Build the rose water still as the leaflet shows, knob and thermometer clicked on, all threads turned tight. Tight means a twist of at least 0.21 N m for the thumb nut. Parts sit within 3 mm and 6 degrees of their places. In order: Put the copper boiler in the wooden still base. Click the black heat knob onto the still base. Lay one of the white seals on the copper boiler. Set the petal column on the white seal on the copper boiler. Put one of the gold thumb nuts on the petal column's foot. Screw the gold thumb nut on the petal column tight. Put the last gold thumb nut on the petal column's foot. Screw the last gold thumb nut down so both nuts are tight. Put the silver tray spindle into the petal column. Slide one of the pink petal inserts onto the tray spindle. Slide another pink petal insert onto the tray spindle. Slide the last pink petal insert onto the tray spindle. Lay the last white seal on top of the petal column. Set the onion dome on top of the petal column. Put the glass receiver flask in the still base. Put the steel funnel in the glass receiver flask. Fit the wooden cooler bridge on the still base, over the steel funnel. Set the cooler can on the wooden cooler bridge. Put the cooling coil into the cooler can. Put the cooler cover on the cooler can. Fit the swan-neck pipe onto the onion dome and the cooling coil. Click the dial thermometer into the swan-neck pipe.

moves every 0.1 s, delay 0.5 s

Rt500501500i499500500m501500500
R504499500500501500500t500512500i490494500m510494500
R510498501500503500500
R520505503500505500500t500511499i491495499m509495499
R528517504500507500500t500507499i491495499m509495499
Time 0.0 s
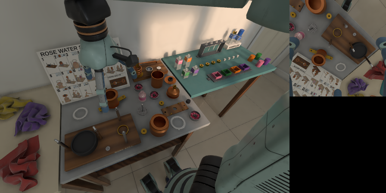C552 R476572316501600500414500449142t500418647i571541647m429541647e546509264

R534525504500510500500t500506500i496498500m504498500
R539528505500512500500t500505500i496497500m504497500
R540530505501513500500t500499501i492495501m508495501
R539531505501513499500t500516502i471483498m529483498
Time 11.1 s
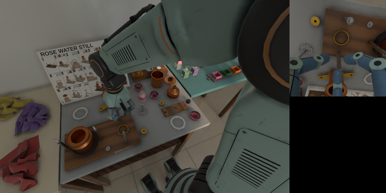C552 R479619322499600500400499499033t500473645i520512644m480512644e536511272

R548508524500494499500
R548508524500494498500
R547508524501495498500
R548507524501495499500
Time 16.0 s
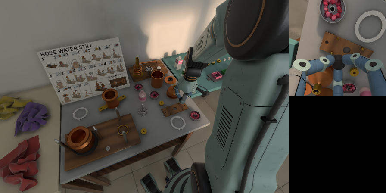C552 R550636352501600501403501477018t500485645i515509645m485509646e540514287

R456488472500508501500
R456488472499509501500
R456489472499509501500
R456489472499509501500
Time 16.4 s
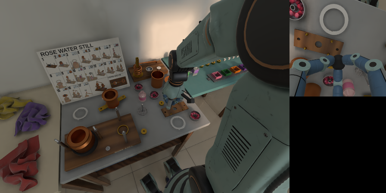C552 R531631340501600500401501488017t500485645i515509645m485509646e538511274

R456488472499508501500
R455488472499508501500
R456489473499508501500
R455490472499509501500
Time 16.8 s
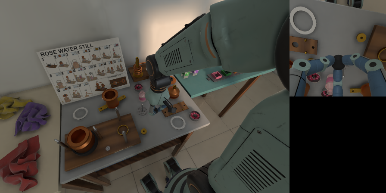C552 R512626328501600501400501501017t500485645i515509645m485509646e541509265

R455493471499508501500
R455499472499508501500
R459511475499508501500
R463523478499507501500
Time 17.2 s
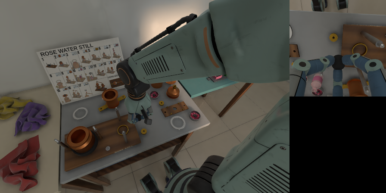C552 R493621316501600501401501513017t500485645i515509645m485509646e543509264

R471536482499506501500
R478545487499506501500
R487547492499506501500
R493544496500505501500
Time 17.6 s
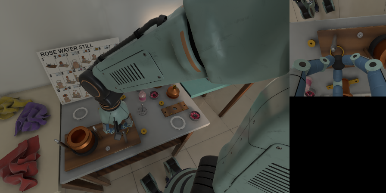C552 R475618304501600501403501525017t500485645i515509645m485509646e540510268

R497534498500504501500
R498523499
R499511500500501500500t500528481i465481471m537478467
Rt500523486i471485479m532481475
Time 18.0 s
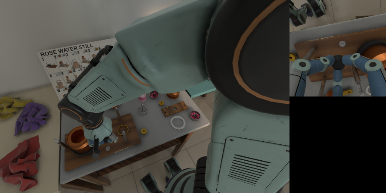C552 R461635296501600500407501536017t500485645i515509645m485509646e521515276

Rt500522488i473486481m530482477
hold
hold
R501501500500500501500
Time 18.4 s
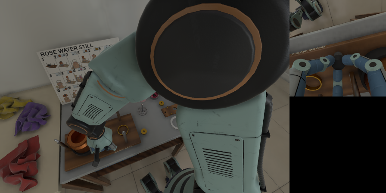C552 R460648295500600500409500541017t500485645i515509645m485509646e514518279

R501502499
R501503499
R500504500
R500505500
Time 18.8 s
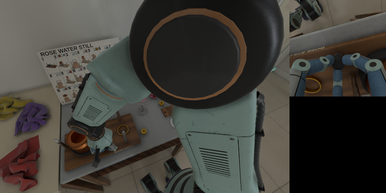C552 R460648295501600500409501541018t500485646i515509645m484509646e514518279

R500505500
R500505500
R500506500t499526484i469484477m534481473
R500507500t499529481i466482473m536479468
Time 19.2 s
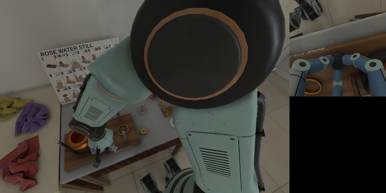C552 R460649294500600500409500541018t500484646i515509645m484509646e514518279

R500509500500500500500t499531478i463480468m539478463
R500511500t500532478i464479468m539478465
R500512500
Rt500531479m538478466
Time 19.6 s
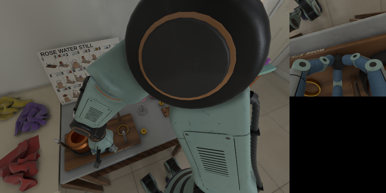C552 R460650295500600500409500541018t500484646i515509645m484509646e513519279

hold
hold
R500505500500501500500t500517491i479488487m522487486
R500500500500502500500t500500501i499500500m501500500
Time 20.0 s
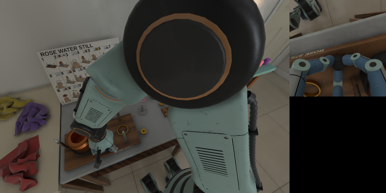C552 R460651295499600501409499541017t500485645i515509645m485509645e512519280

R500500500t500498500i501501500m499501500
R500499500t500496500i503502500m497501500
R500493500499499500500t500488500i509505500m492504500
R499484501t500474500i522512500m479511500
R500472501t500466501i529516501m471516500
R499461500500501500500t500472500i525514501m475514500
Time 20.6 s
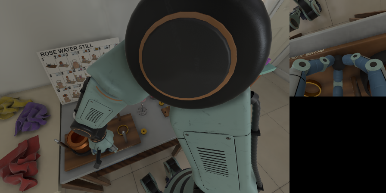C552 R460650294499600501409499542019t500485645i515509645m484510646e513519279

R498454502500502499500t500484500
R495451505500503499500
R489453510500503500500t500498500
R484458516500503500500
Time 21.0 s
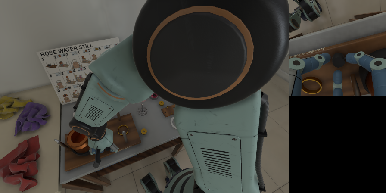C552 R460647295499600500409499542041t500471646i525515646m475514646e515518278

R478469523500504499500
R471481529500504500500
R466496533500504500500
R464506536500504500500
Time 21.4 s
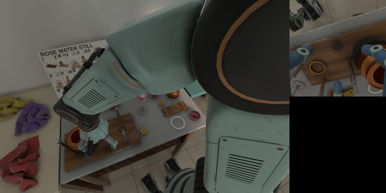C552 R459628296500600500410499544096t500444646i549528647m452528646e526513274

R464513537500504500500
R465517536501504500500
R465519535501504500500
R466519534501504501500
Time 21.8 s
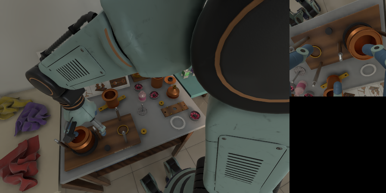C552 R450614305500600500413500549097t500443646i549528647m451528646e524514275

R466522534501504501500
R468526532500504501500
R471533528500503501500
R475538524501503501500
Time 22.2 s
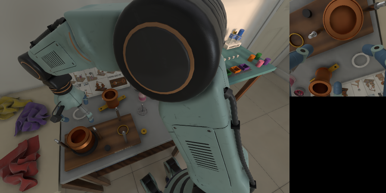C552 R433619322501600500416501555097t500443646i549528647m451528646e503526287

R482541518501503500500
R488541512501503500500
R494533506
R498521502
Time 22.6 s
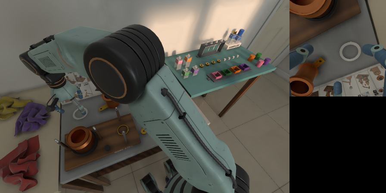C552 R419629337500600499420501559097t500443646i549529647m451528646e489542296

R499511500
hold
R500500500
hold
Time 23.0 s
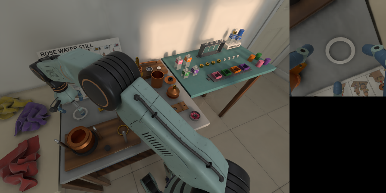C552 R412644343501600499422501562097t500443646i549529647m451528646e483554301

R500501500t500506500i496498500m505497500
R500508501
R500514502i496498500
R500516501t500503500i496497500m505497500
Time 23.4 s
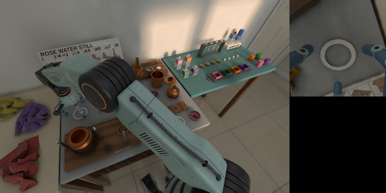C552 R412650344501600500422500563097t500443646i549528647m451528646e481557301

R500513500t500504500i496497500m505497500
R500507500t500504500i496497500
Rt500505500i496498500m504498500
R500501500500501500500t500505500i495498500m504498500
Rt500505500m504498500
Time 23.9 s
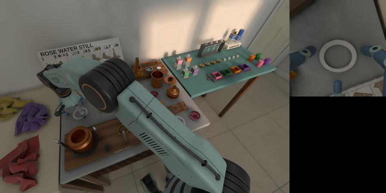C552 R412653344501600500422500563088t500449646i546527647m455526646e481558302

R500501500500500500500t500505500i495498500m504498500
Rt500499500i496498500m500500501
Rt500499500i496497500m499500500
Rt500504499i496497499m505497499
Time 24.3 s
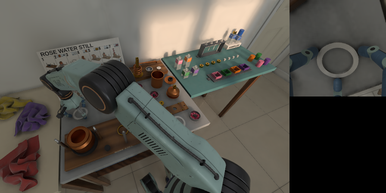C552 R412657344500600500422500563078t500454646i542524647m460523646e480559303

Rt500508499i494496499m508495499
Ri494497499
hold
Rt500507499i492496499m508495499
R500501500t500506499i491495499m508495498
R500496500t500506499i490495498m510495498
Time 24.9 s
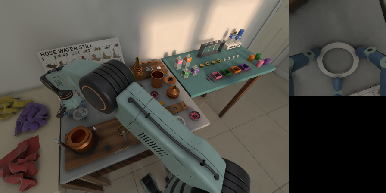C552 R412657344500600500422500563072t500456646i539522647m462522646e480559303

R501488499500499500500t500507499i489494498m511494498
R501475498500496500500t500508498i488493497m512494497
R502463495500493500500t500509498i487493497m513493497
R505455489500491500500t500510498i486493497m514493496
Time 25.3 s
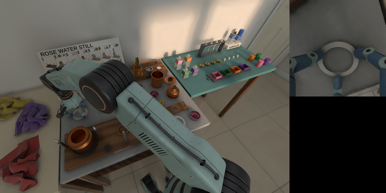C552 R412656344500600500422500563062t500463646i536520646m466519646e480559302

R509452482500489500500
R514457472500488500500
R518464464500487500500
R521474458500487499500
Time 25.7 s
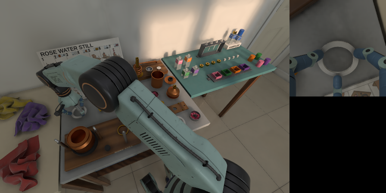C552 R412647343500600500419500559062t500463646i535520646m466519646e483554301

R523481455500487499500
R524487454499487499500
R524491453499488499500
R521495457499490499500
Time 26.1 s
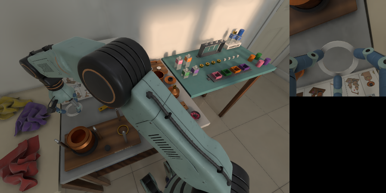C552 R417630334499600501411499546062t500463646i536520647m466519646e489542295

R518499462499491499500
R512507475499494500500
R506513488500497500500
R502510496
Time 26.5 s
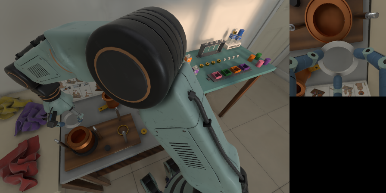C552 R428622312500600501403499526062t500463646i536520647m466519646e503525283

R500504499499499499500
hold
hold
R500500501
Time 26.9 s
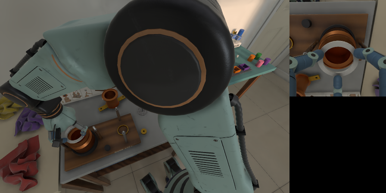C552 R433624301500600501401500517062t500463646i536520647m466519646e508521279

hold
R500501502501500501500
R500503502
R500505501
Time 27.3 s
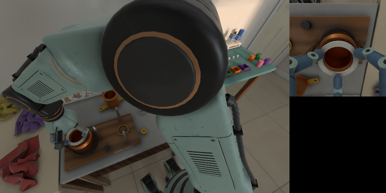C552 R433625300501600500401501516062t500463646i536520647m466519646e507521279

R500505500
R500505500
R500505500
R500505500
R500500500
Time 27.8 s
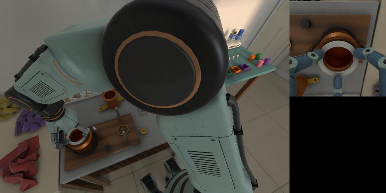C552 R433626301500600501401500516062t500463646i536520647m466519646e507521279

hold
hold
hold
hold
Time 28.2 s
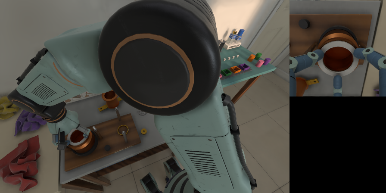C552 R433628301500600501401500516062t500463646i536520647m467520646e506522279

hold
R500500500500501500500
R500500500500502500500t500505499i490495498m509495498
R500500500500502500500t500491500i503502500m496502500
R500498500t500478500i515509500m483510500
R500492500500499500500t500475500i518511500m479512500
R501484501500497500500i516510500
R503476508500496500500i508505500
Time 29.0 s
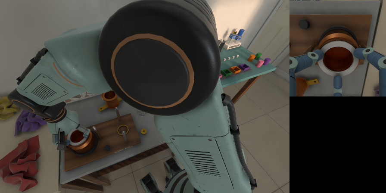C552 R433628301500600501401500517062t500463646i536520647m467520646e506522279

R507472518500496500500m497501500
R512481533500496500500
R516493544500495500500
R517503549500494499500i500500499
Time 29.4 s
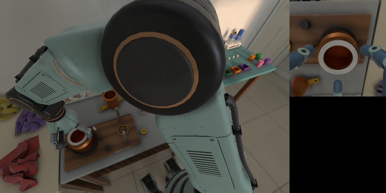C552 R433624301500600501401500516103t500440647i551529647m449530647e508521279

R518508550500494499500
R519511551500494499500
R519510551501493500500
R518510550501493500500
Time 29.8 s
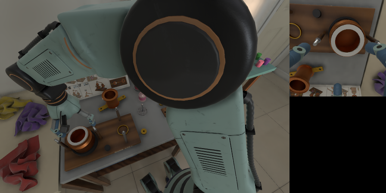C552 R438616314499600500400499509109t500438646i554531647m446531647e512520281

R517510549501494500500
R517510548501495500500
R516510543501496500500
R511512530501497500500
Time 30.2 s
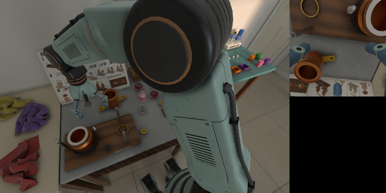C552 R446620336500600499400500499108t500438646i554531646m446531647e511523289

R505513515501498500500
R501509505
hold
R500500500
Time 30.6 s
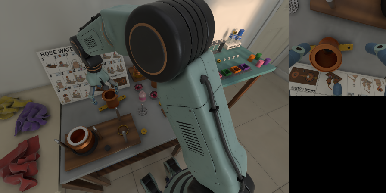C552 R453624354500600500400500492109t500438646i554531646m446531647e511527296

hold
R500501500t500505500i495497500m504498499
R500509500m504498499
R500517501500501500500i495497500m504498500
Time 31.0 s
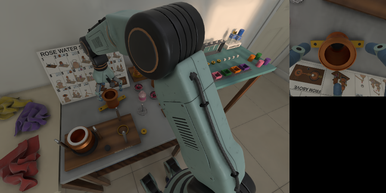C552 R455628360500600500401500490109t500438646i554531646m446531647e509531301

R500520501t500502500i495497500m505497500
R499517500i495497500m505497500
R500509500t500502500i495497500m505497500
R500503500t500503500i495497500m505497500
Rt500504500i495497500m505498500
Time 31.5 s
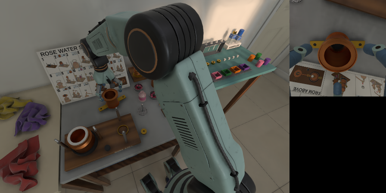C552 R455631360500600500401500490100t500442646i550529646m449529646e509531301

Rt500504500i495497500m505498500
Rt500504500i500500501m500500501
Rt500505500
Rt500505500i500501500
